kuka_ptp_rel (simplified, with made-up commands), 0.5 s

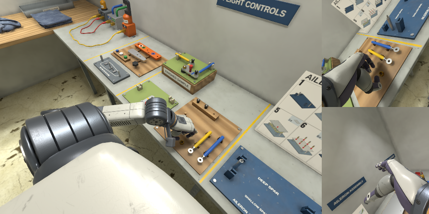R joints 32 53 23 137 28 -89 92, 478 -427 529, 94 20 -26, 29 -89 36, 96, tips 15 -12 123, 21 106 124, 4 106 125, -13 107 122, -28 104 102. L joints -15 52 -10 137 36 -64 16, 369 231 34, 0 0 -100, -89 45 0, 16, tips 17 -25 106, 17 -69 108, 6 -44 74, -10 -40 66, -22 -39 60. Torso joints 766. Base. Head 49 50. Camera 100 58 606, 42 49 -77, 76 -65 0

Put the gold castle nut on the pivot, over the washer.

R: PTP_REL {A1 -0.03, A2 -0.01, A3 0.09, A4 -0.03, A5 0.05, A6 0.03, A7 -0.05}
L: PTP_REL {A1 -0.58, A2 -1.05, A3 -1.17, A4 -1.31, A5 -1.65, A6 1.39, A7 -0.62}
